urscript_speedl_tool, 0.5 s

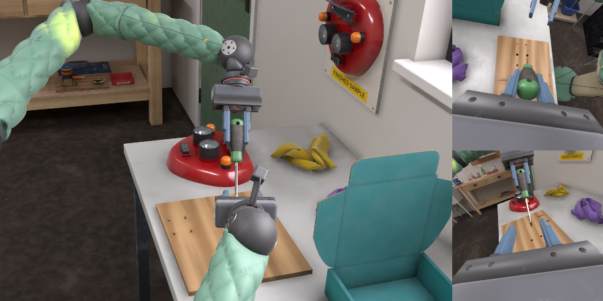R 53 645 1019, -4 27 96, 100 1 4, 50. L 45 618 1223, 3 72 -70, -99 -7 -11, 31. Camera 1608, 2 47 88, 100 -4 0

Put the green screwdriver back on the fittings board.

speedl(in_tool([0.000, 0.000, 0.000, 0.00, 0.00, 0.00]), a=5) # right
rq_move(139) # right
speedl(in_tool([0.094, 0.009, 0.147, -0.03, 0.41, 0.15]), a=5) # left
rq_move(255) # left
